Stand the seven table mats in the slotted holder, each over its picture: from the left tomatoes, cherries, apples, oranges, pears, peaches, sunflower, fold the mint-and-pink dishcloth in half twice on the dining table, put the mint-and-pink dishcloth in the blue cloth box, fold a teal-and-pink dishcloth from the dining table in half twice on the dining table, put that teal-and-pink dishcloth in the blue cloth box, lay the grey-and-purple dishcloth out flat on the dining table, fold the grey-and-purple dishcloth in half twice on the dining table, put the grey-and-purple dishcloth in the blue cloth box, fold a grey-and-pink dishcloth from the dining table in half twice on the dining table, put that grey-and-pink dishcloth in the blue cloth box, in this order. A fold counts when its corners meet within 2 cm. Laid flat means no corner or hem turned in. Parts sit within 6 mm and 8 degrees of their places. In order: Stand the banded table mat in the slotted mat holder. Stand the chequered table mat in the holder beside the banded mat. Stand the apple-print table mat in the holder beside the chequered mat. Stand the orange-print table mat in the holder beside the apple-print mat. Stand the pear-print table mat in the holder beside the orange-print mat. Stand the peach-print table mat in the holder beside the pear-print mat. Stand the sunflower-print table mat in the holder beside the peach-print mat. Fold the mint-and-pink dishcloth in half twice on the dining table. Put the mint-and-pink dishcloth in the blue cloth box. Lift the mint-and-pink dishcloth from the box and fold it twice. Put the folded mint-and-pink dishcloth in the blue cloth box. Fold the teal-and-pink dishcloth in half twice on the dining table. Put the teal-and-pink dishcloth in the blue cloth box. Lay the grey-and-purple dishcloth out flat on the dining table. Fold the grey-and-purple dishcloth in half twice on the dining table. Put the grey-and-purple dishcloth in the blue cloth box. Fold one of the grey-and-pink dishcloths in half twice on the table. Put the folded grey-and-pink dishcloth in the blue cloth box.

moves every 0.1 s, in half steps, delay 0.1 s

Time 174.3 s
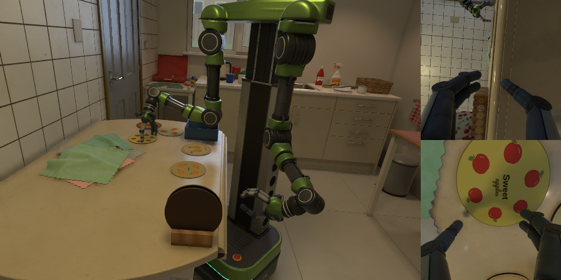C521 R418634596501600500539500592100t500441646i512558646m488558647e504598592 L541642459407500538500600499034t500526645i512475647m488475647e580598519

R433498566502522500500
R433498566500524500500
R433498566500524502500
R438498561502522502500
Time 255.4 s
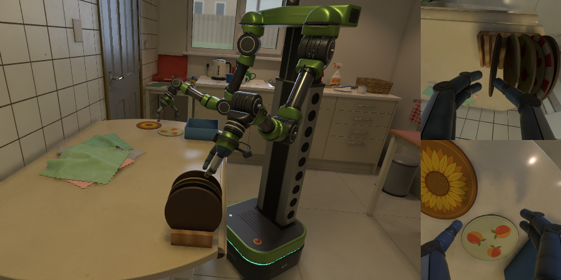C521 R438627661502600501589498546101t500440646i512558646m488558647e532595642 L503597429459590513488508401018t500513646i512477647m488477646e579582499

R502504500 L506488501
R504510498 L508474501
R504516497498500502500 L510462501
R505520495 L509456509504500502500
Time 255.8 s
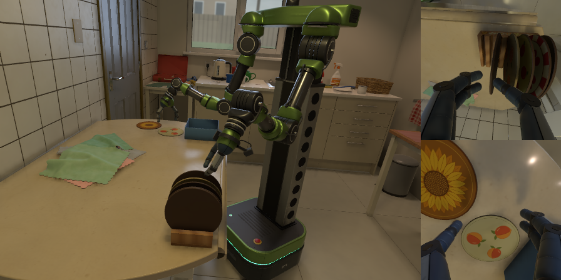C521 R438629661502600501589498546101t500440646i512558646m488558647e532595642 L504593429459590513488508401018t500512646i512477647m488477646e579582498

R505522495 L507462523507500505500
R505522495 L498496546513498510500
R505520495 L490530563516498514500
R502514496 L490538553515498512500
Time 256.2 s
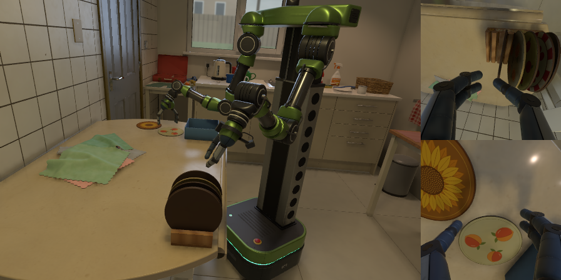C521 R439633659501600500589499546101t500440646i512558646m488558647e534596641 L504591436454587518488514402018t500512646i512477647m488477646e580583500

L494522530
hold
L502502502
hold
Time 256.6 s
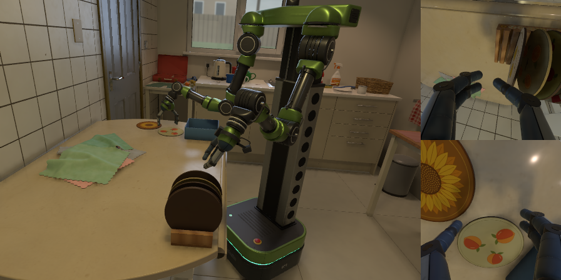C521 R439634659501600500589499546101t500440646i512558646m488558647e534596641 L503594439452585521488517402018t500512646i512477647m488477646e581585503

L501504506t500510500i500502500m500502501
R502504500 L494524530507500507500t500515500i500496500m500496501
R504510498 L489550557515500512500i500496500
R504514497 L486566581522498517500
